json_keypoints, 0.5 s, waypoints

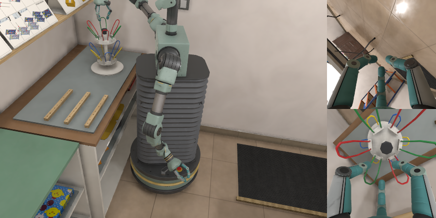R 458 -386 1137, 1 0 -100, 98 18 1, 56, tips 0 -36 147, 31 17 147, -31 18 146. L -88 396 394, -62 54 -57, 38 -43 -82, 24, tips 0 20 146, 17 -10 147, -17 -10 146. Base. Camera 198 1503 1781, -8 -80 -60, -100 7 5
{"right": {"points": [456.8, -386.8, 1257.2, 421.1, -393.1, 1136.7, 495.3, -379.3, 1137.6], "thumb": [0.0, -35.6, 146.9], "index": [31.4, 17.5, 146.8], "middle": [-30.7, 18.4, 146.5]}, "left": {"points": [-12.9, 331.6, 462.0, -79.5, 386.9, 376.1, -96.0, 405.6, 412.0], "thumb": [0.0, 19.6, 146.5], "index": [17.0, -9.9, 146.6], "middle": [-17.5, -10.3, 146.2]}, "base": [0.0, 0.0, 0.000]}

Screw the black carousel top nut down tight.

{"right": {"points": [491.7, -525.0, 1286.0, 454.3, -532.6, 1166.1, 528.8, -518.7, 1165.9], "thumb": [0.0, -36.1, 146.6], "index": [31.6, 17.1, 146.7], "middle": [-30.4, 18.3, 146.4]}, "left": {"points": [-12.9, 331.2, 462.4, -79.5, 386.5, 376.5, -96.0, 405.3, 412.5], "thumb": [0.0, 19.7, 146.5], "index": [17.0, -10.1, 146.5], "middle": [-17.0, -10.2, 146.4]}}
